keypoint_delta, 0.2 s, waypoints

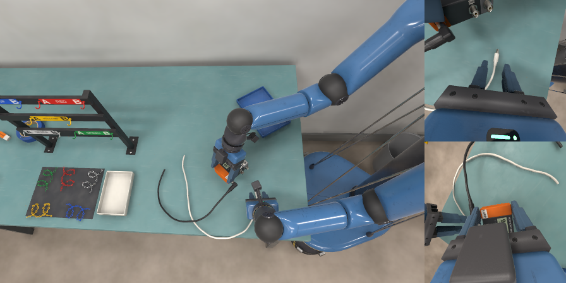R -40 884 316, -27 90 -34, -66 9 74, 69. L 75 946 241, -4 82 58, 100 1 4, 34. Camera 1006, -8 90 44, 100 9 0

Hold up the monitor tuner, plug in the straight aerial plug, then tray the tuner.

R511493523475488494506498492 L499506502504495506504495508
